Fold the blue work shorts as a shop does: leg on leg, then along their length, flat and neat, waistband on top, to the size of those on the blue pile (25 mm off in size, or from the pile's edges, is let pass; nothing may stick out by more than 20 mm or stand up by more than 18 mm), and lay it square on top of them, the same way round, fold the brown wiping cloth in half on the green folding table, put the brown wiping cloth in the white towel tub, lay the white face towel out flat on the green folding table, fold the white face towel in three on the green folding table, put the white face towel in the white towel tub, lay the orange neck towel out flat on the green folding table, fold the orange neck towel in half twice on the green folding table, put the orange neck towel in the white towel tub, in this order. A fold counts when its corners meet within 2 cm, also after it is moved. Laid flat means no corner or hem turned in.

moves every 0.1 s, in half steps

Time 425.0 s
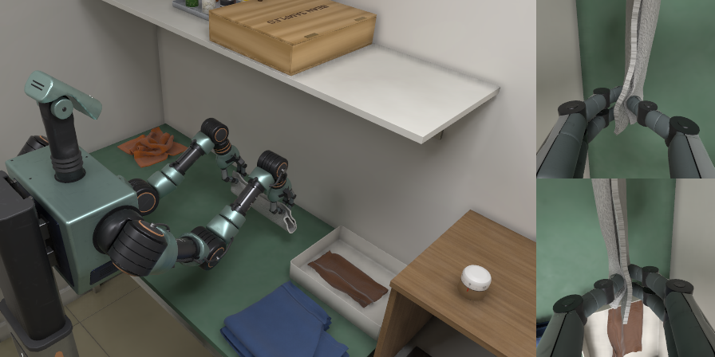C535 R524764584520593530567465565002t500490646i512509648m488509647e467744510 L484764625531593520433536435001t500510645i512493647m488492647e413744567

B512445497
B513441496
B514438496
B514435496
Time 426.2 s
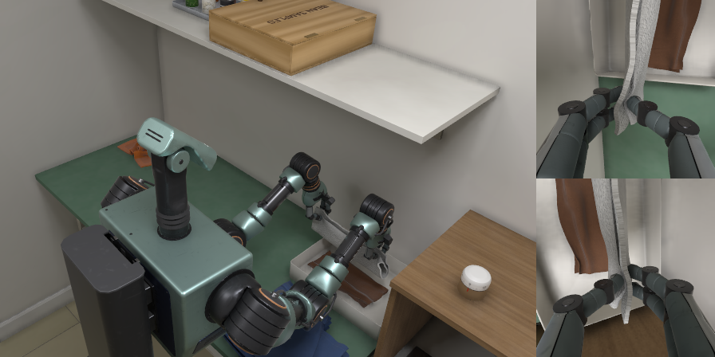C535 R595764533521593530569464562002t500490646i512509648m488509647e532744463 L556764576531593519431536437001t500510645i512493647m488492647e480744521

B506476498
B504485499
hold
hold
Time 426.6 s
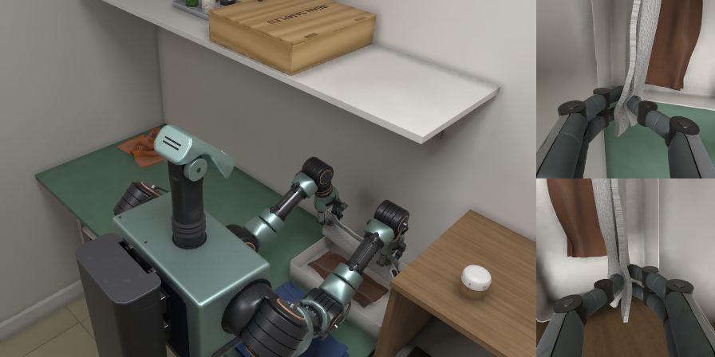C535 R601764528521593530570464562002t500490646i512509648m488509647e539744459 L563764571531593519430536438001t500510645i512493647m488492647e486744517

hold
hold
hold
hold
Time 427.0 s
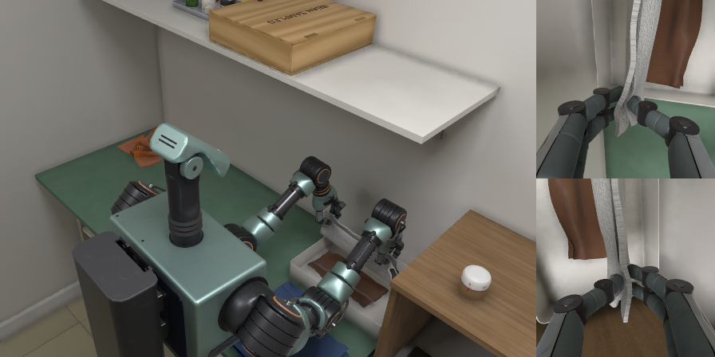C535 R600764529522593529570464562002t500490646i512509648m488509647e538744459 L562764572531593519431536438001t500510645i512493647m488492647e486744517

hold
hold
hold
hold
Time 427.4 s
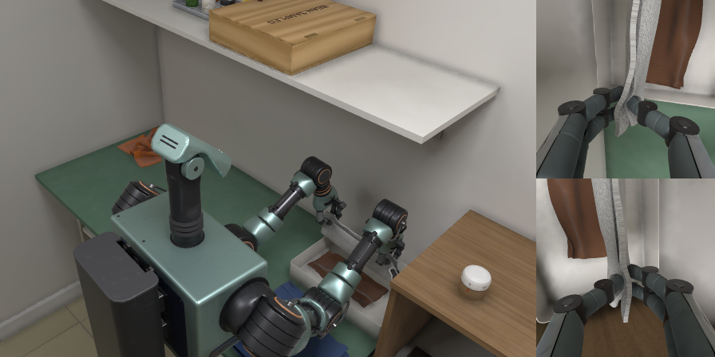C535 R600764528522593529570464562002t500490646i512509648m488509647e539744459 L562764571531593519431536438001t500510645i512493647m488492647e486744517

hold
R506498500 L504498500
R512500504 L510500502
R520500506500498498500 L516500502502498498500
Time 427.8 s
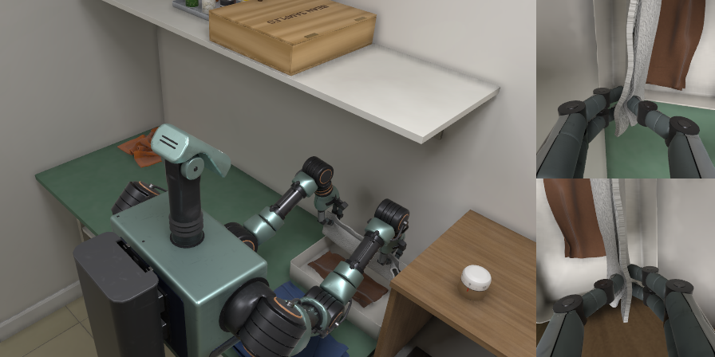C535 R602764529522593529570464562002t500490646i512509648m488509647e540743459 L563764572531593519431536438001t500510645i512493647m488492647e487743518

R528502509 L522502504502496498500
R532506511502498496500 L526506506502496498500
R532510513502496496500 L528510507
R528512513 L524512506502498498500
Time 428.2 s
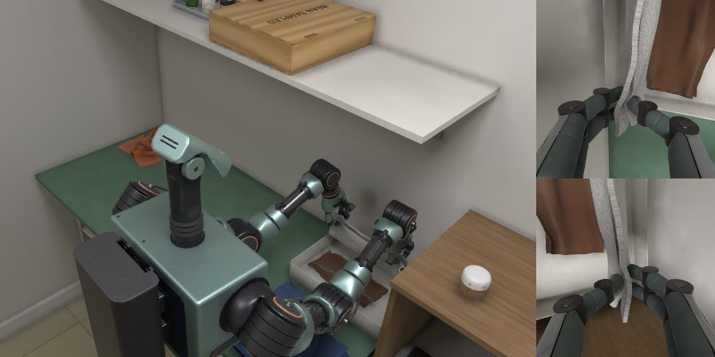C535 R610766532523593530567463564002t500490646i512509648m488509647e545740459 L570766573532593521433537436001t500510645i512493647m488492647e489740519

R526512510502498498500 L520512506502496498500
R518514508502498496500 L516514506502496498500
R514516508 L512516506
R512520508500498498500 L508520508502498498500
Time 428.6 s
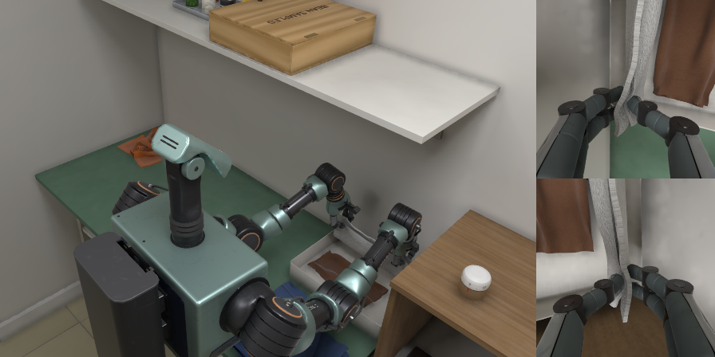C535 R614770535524592531566461564002t500490646i512509648m488509647e548737459 L574770575532592523434539435001t500510645i512493647m488492647e490738520

R510524508 L508524508
R508528506 L508528508
R506530504 L506530506
R504530504 L502530504
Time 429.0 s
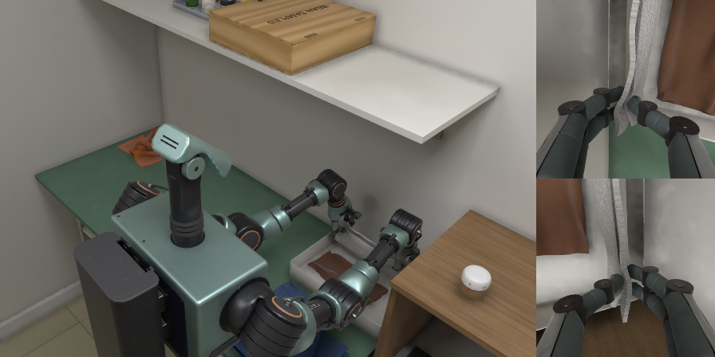C535 R616776536524592531565461565002t500490646i512509648m488509647e549736459 L575776577532592523435539435001t500510645i512493647m488492647e490737521

R502528502 L500528502
R498522502 L500522502
R496516500 L498516500
R496510498 L498508500
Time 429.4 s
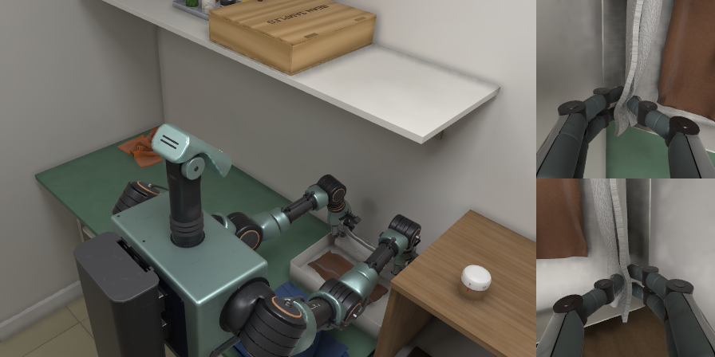C535 R617782537524592531565461565002t500490646i512509648m488509647e550736459 L576782578532592523435539435001t500510645i512493647m488492647e490737522

R498506496 L496508498
R498508496500500500500 L496508496498500502500
R496510496500500502500 L496510496
R494510496498500502500 L494510496
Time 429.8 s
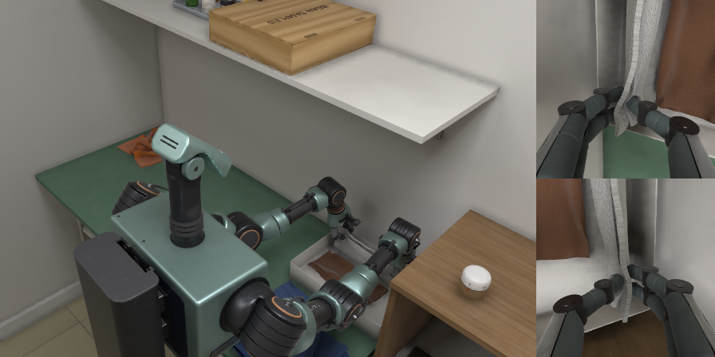C535 R616785536523592531566462565002t500490646i512509648m488509647e550736459 L576784577531592522435538435001t500510645i512493647m488492647e490737522

R492510494496500502500 L492512494498500502500
R488508490498500502500 L490508490496500504500
R486508486498500504500 L486506488
R484508486496500504500 L484508486498502502500
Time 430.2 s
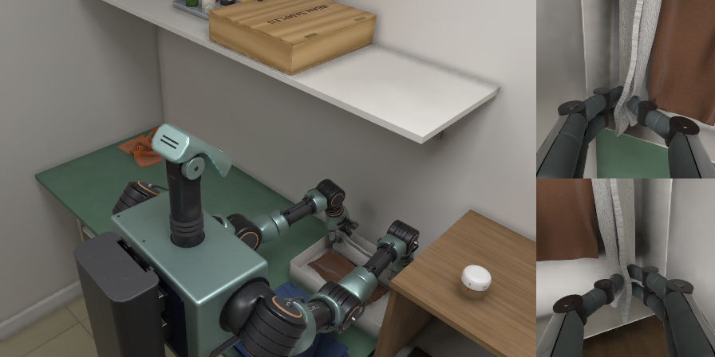C535 R615787535521593529567465566002t500490646i512509648m488509647e549737458 L574787576529593521434535434001t500510645i512493647m488492647e489739521

R484506486496500504500 L484508486496502504500
R486508486496500504500 L486508488496500504500
R488510488496500504500 L488510488496500504500
R490510488496500504500 L488510488496500504500
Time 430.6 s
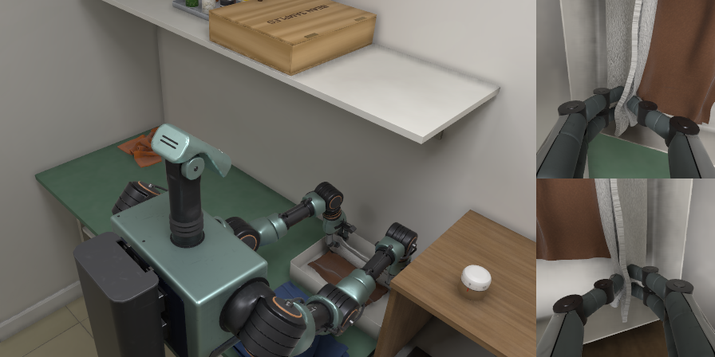C535 R612790532518595525568469567002t500489646i512508648m488509647e548739457 L571790573526595517432531433001t500510645i512493647m488492647e488740520

R488510488496500504500 L488510488496500504500
R488512488496500504500 L488512488496500504500
R488512490496500504500 L490512490496500506500
R490512492496500504500 L490512492496500504500
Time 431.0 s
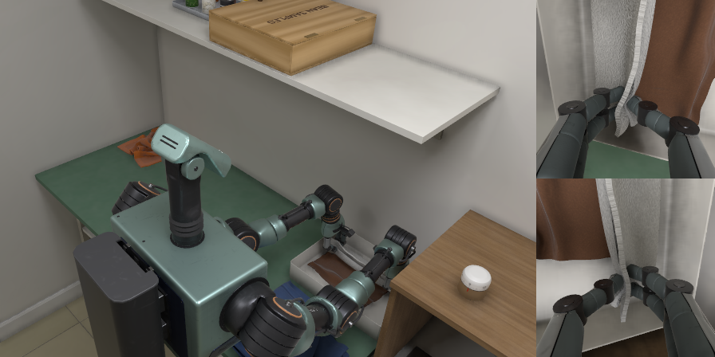C535 R610793530515596522569473568002t500489646i512508648m488509647e548740457 L569793571523596514431526432001t500510645i512493647m488492647e488741520

R490512490496500504500 L490512492496500504500
R490512490496500504500 L490514490496500504500
R492512492496500504500 L492512492496500502500
R494512492 L492512492496500502500
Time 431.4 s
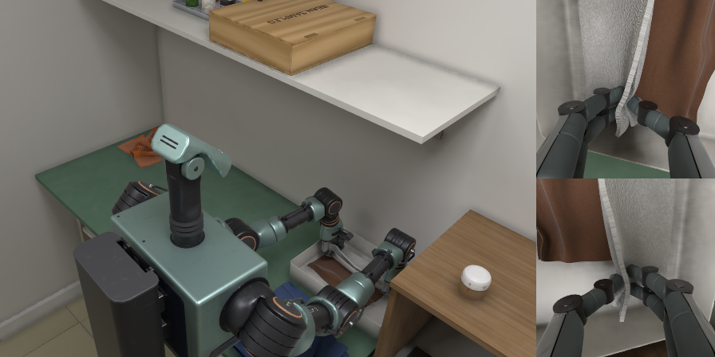C535 R608796528512597519569478568002t500489646i512508648m488509647e548740457 L568796569521597511431523431001t500510645i512493647m488492647e487741520

R494510494498500502500 L492510494498500502500
R494508494 L494508496500500502500
R496504496 L494506496500500502500
hold
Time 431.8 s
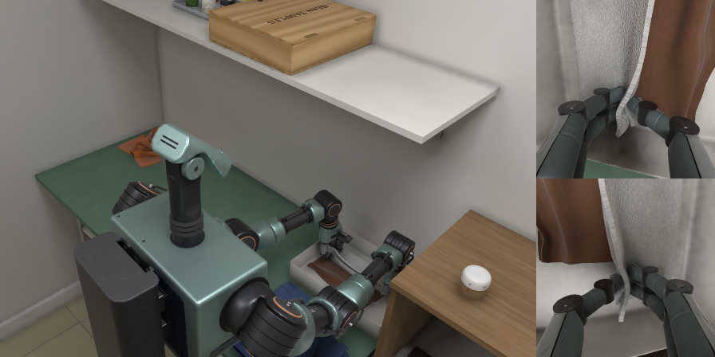C535 R607798528511598519570479569002t500489646i512508648m488509647e548740457 L567798569519598511431521431001t500510645i512493647m488492647e487741520

hold
hold
R494496496498500502500m500485493 L496496496498500500500i500514493m500513494
R492496494t500512494i500492495m500492496 L492496494498500502500t500490495i500507496m500506496
R490496492498498502500t500495498i500508499m500508499 L490498494498500504500t500507499i500491499m500491499
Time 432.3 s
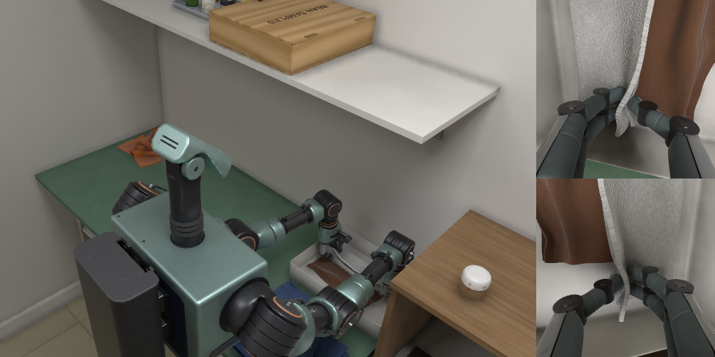C535 R607798527511598518570480569002t500489646i512508647m488509647e548740457 L566798568519598510431520431001t500510645i512493647m488492647e487742520

R490498490496498504500t500481499i500520499m500520499 L490498492496500504500t500519500i500479500m500480500
R492496492496500504500t500479500i500522500m500521500 L492496492t500522501i500477500m500478501
R492496492t500483500i500517500m500517500 L492496492498500502500i500482500
R490496492498500502500t500493500i500508500m500507500 L492498490498500504500t500507500i500492500m500492500
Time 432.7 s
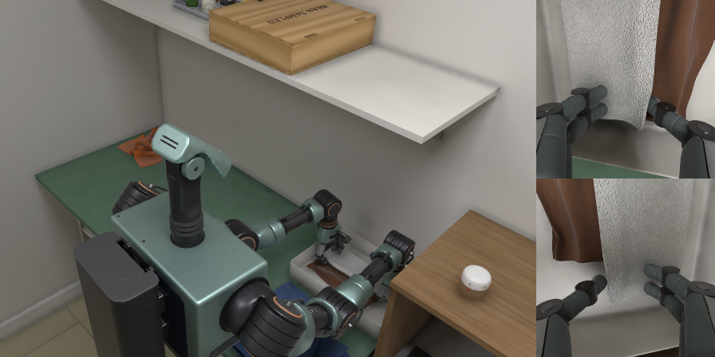C535 R605798525508598515570483570044t500469645i512530647m488530647e547741456 L565798566516598507430516430044t500531646i512470646m488470647e487742520

R490498492496500504500i500502500 L490496492496500502500i500498500m500498500
R492496494 L492496492496500502500
R492496492498500502500 L490498492
R490498492498500502500 L492496492498500502500
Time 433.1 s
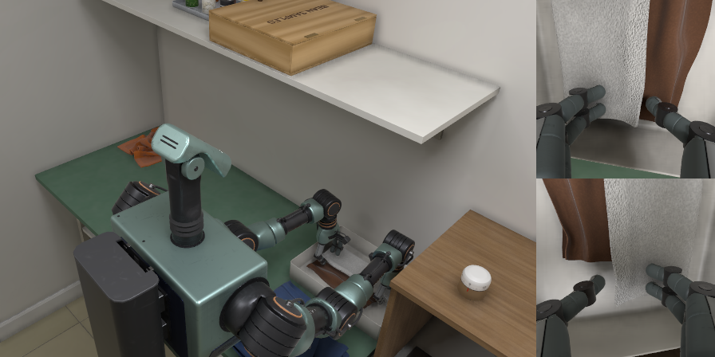C535 R604798524506599513570486570046t500468645i512531647m488531646e547741456 L563798565514599505430514430046t500532645i512469647m488469647e487742519

R492498492496500502500 L492498492498500504500
R490498490496500504500 L492496492498500504500
R492496492 L490496492496500502500
R492494492498500502500 L492496492496500502500
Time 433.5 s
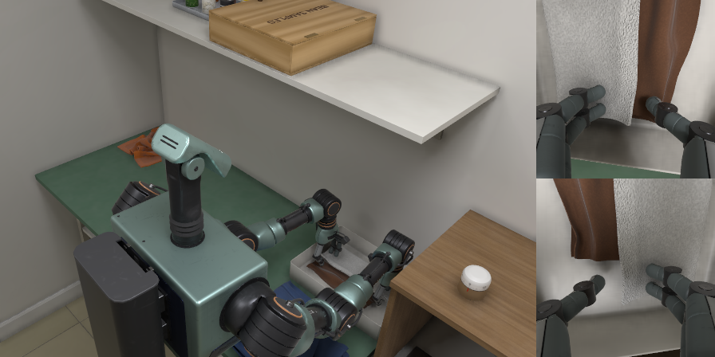C535 R602798523504599511571489570046t500468645i512531647m488531646e547741456 L562798563512599503430511430046t500532645i512469647m488469647e487743519

R492492492498500502500 L492494494
R494490494 L494488494
R496486496 L494486494
R496482496502500498500 L496482496502500498500
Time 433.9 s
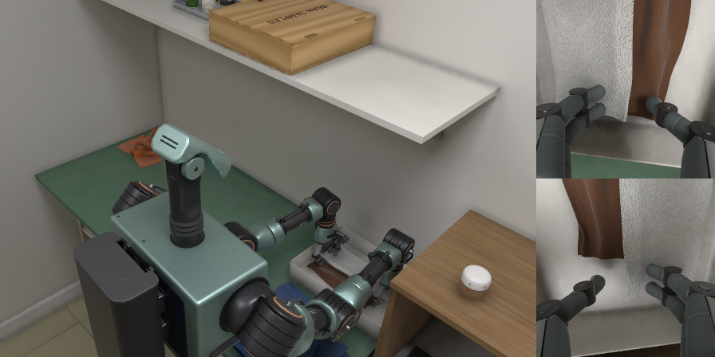C535 R601795522503599511571490570046t500468645i512531647m488531646e546742456 L561796562512599502430510430046t500532645i512469647m488469647e486743518

R496478498 L498478498504500498500
R498476498504500496500 L498476500504500498500
R500474498504500496500 L498476500504500496500
R498476498502500496500 L498474500
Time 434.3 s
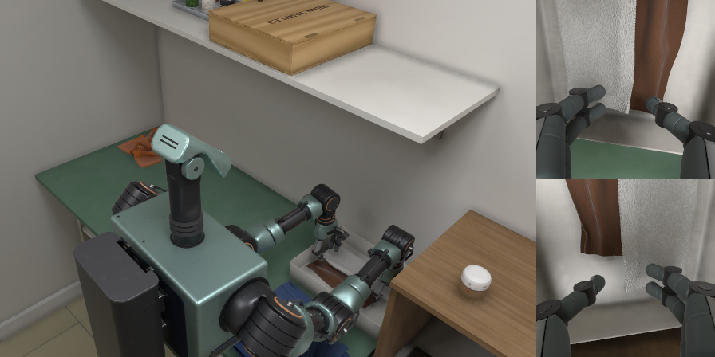C535 R601791522506599513570486570046t500468645i512531647m488531646e545744455 L561791563514599505430514430046t500532645i512469647m488469647e486745516

R500472502504500496500 L500472500502500496500
R500474502504500496500 L502472502504500496500
R502476500 L500476500
R500480500502500498500 L500480500502500498500
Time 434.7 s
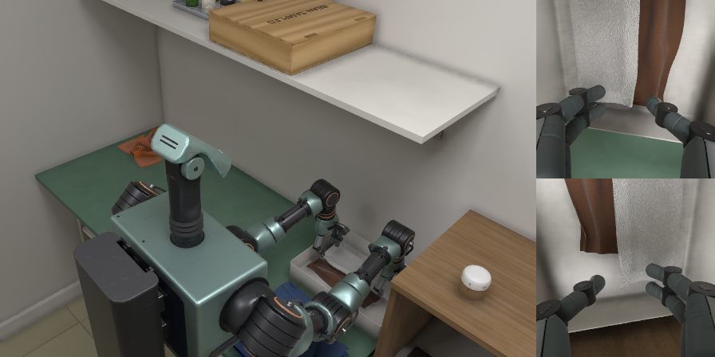C535 R602786522508599515570484570046t500468645i512531647m488531646e544744456 L561786563516599507430516430046t500532645i512469647m488469647e486744516

R500484500 L500486502
L498492500
hold
hold
hold
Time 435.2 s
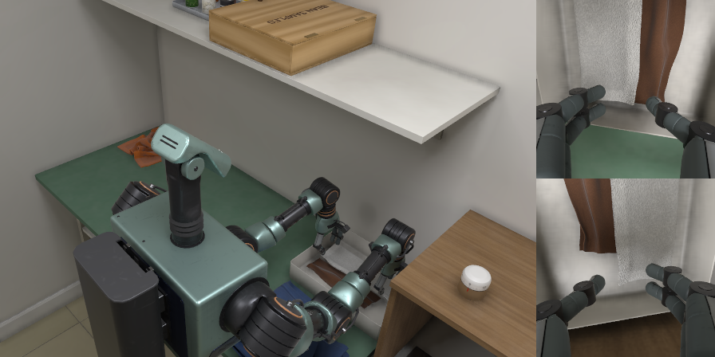C535 R602784522508598516570483569046t500468645i512531647m488531646e544744456 L561784563517598507430517430046t500532645i512469647m488469647e487744516

R496494500500502500500 L494494498500502496500
R494490502502506500500 L486488498496504492500
R488486504502512502500 L476480498492504488500
R482486504502516504500 L468476493490506484500
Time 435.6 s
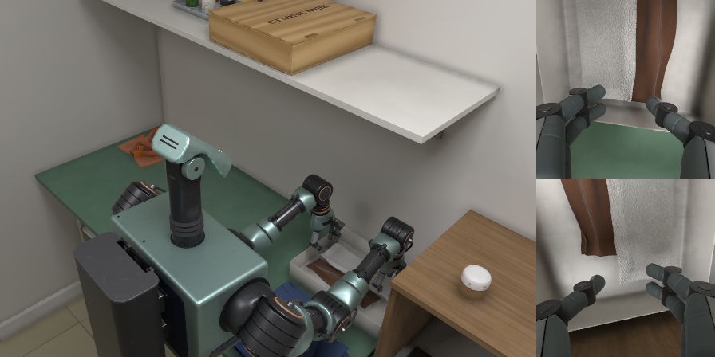C535 R601783523508598516575483564046t500468645i512531647m488531646e543744456 L558781563524597503430519431046t500532645i512469647m488469647e484747516

R482482506504518504500 L464474489488508482500
R482482506504518504500 L460474483486508480500
R480484506504520506500 L458478477484508478500
R480486506504520506500 L458484473486508478500
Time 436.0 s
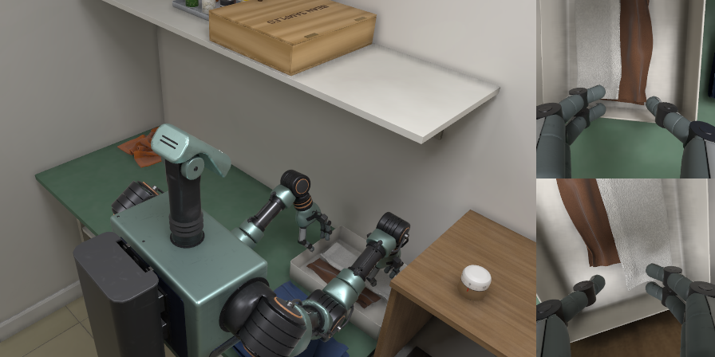C535 R597779525507598518584484552046t500468645i512531647m488531646e541744457 L550777559539592492429524434046t500532645i512469647m488469647e474755516

R480488506504520504500 L459488467492508478500
R480490506504520504500 L459492459496508480500
R482492504504520504500 L457492451496508480500
R484492504504520504500 L457494445496506480500
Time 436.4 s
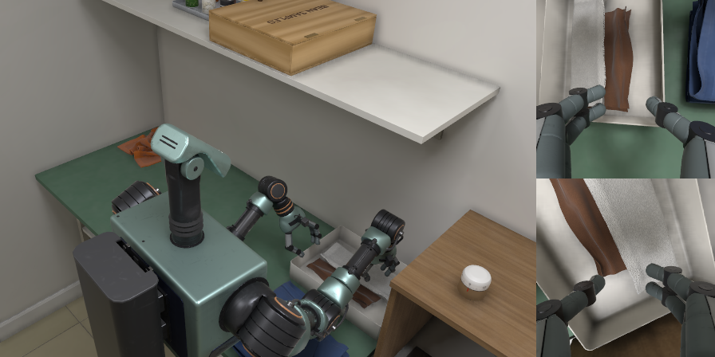C535 R593778526507598520591486539046t500468645i512531647m488531646e538745458 L541775550552584486430533437046t500532645i512469647m488469647e461764512

R484492504504516504500 L461496445496506480500
R484494504504514504500 L465498447498506482500
R488496502502512504500 L473498459498504488500
R492498502502508502500 L481498470498504492500
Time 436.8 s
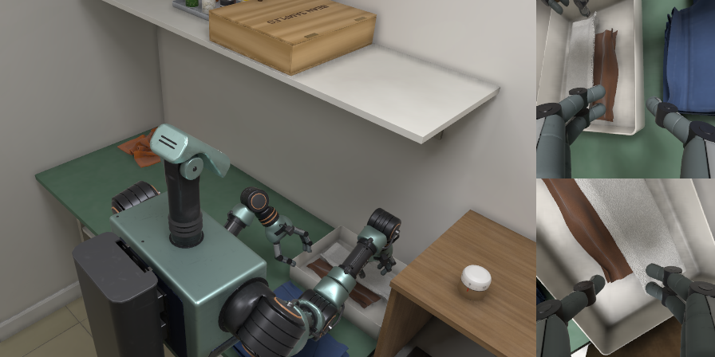C535 R590777527506598521595488529046t500468645i512531647m488531646e536746459 L535774540561577483432540438046t500532645i512469647m488469647e450770503

L490498486
R500498500500502500500
L500500498
hold
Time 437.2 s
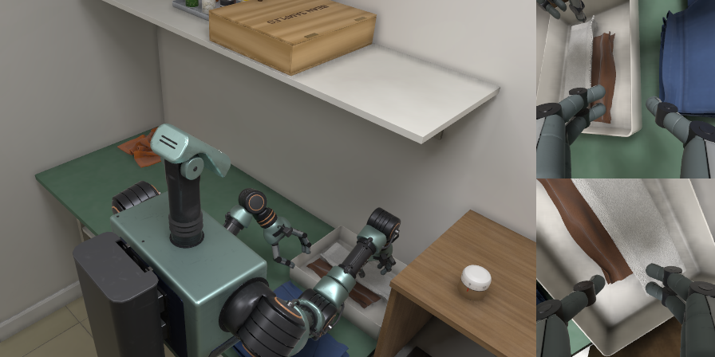C535 R590777528506597521595488527046t500468645i512531647m488531646e536746459 L534775539562577482432540439046t500532645i512469647m488469647e449771502

R498498496 L498498498
B501503502
R498498498 B502509505
B503516508
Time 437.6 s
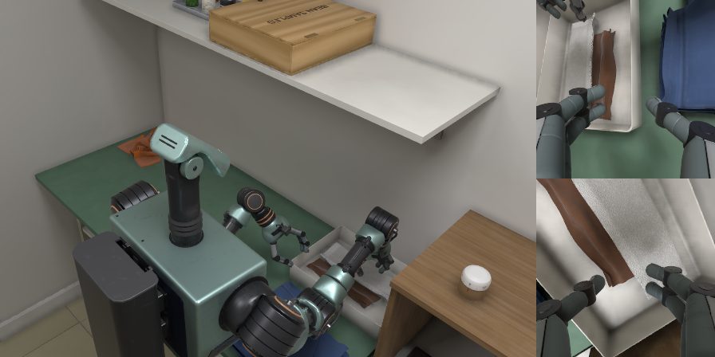C535 R588777530506597522595488528046t500468645i512531647m488531646e535746461 L532774541562577483433540438046t500532645i512469647m488469647e447771503

L496500504500500498500 B505522512
B507528515
B508534518
B509540522
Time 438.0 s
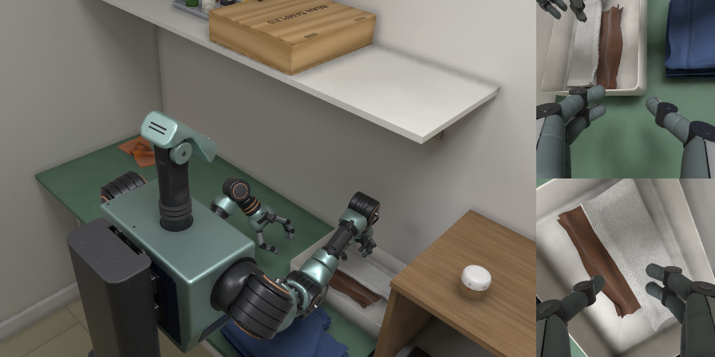C535 R577777549505597522594488533046t500468645i512531647m488531646e528746475 L520775557563577486436541435046t500532645i512469647m488469647e438771513

B510545525
B510549527
B511554530
B512558532
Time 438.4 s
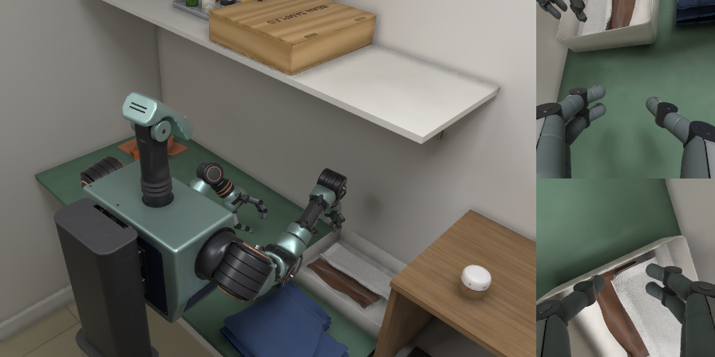C535 R555777578503597522590488541046t500468645i512531647m488531646e514746499 L498775581564577492442541430046t500532645i512469647m488469647e421771530

B513562534
B513564535
B514567537
B514568538
